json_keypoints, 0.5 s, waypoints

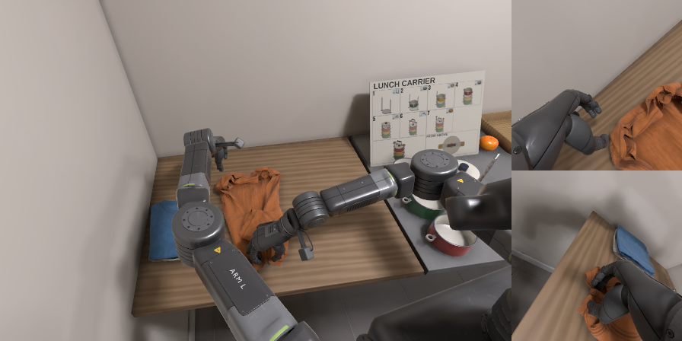R 417 181 15, 0 1 -100, 31 95 1, 29, tips 14 27 123, 23 70 125, 6 71 125, -10 41 63, -21 40 57. L 763 221 97, 8 -7 -99, -94 33 -10, 40, tips 15 -19 124, 24 -75 125, 7 -74 126, -10 -40 66, -21 -39 60. Base. Camera 15 307 764, 69 -19 -69, -30 -95 -4
{"right": {"points": [416.9, 179.9, 134.7, 409.4, 157.5, 14.5, 424.3, 203.9, 14.9], "thumb": [14.5, 26.7, 123.3], "index": [23.4, 70.2, 125.0], "middle": [6.4, 70.7, 124.8], "ring": [-10.1, 40.9, 63.2], "little": [-21.0, 39.6, 57.1]}, "left": {"points": [752.9, 229.4, 215.9, 734.5, 231.3, 93.6, 791.2, 211.3, 99.7], "thumb": [15.1, -19.1, 124.2], "index": [23.5, -74.8, 125.4], "middle": [6.6, -74.3, 125.5], "ring": [-9.8, -40.3, 65.9], "little": [-21.0, -39.4, 59.8]}, "base": [0.0, 0.0, 0.000]}

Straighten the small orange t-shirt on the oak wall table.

{"right": {"points": [394.1, 182.9, 132.8, 386.1, 159.6, 12.7, 401.4, 207.7, 13.0], "thumb": [15.5, 25.6, 123.5], "index": [23.7, 70.2, 124.9], "middle": [6.4, 71.3, 125.0], "ring": [-10.1, 40.0, 63.7], "little": [-21.0, 39.6, 58.0]}, "left": {"points": [753.0, 229.4, 216.0, 734.4, 231.3, 93.6, 791.4, 211.3, 99.7], "thumb": [15.0, -19.0, 124.8], "index": [23.9, -74.9, 125.4], "middle": [6.7, -74.2, 125.6], "ring": [-9.9, -40.2, 65.0], "little": [-21.6, -39.1, 59.1]}, "base": [-0.3, -0.1, 0.000]}
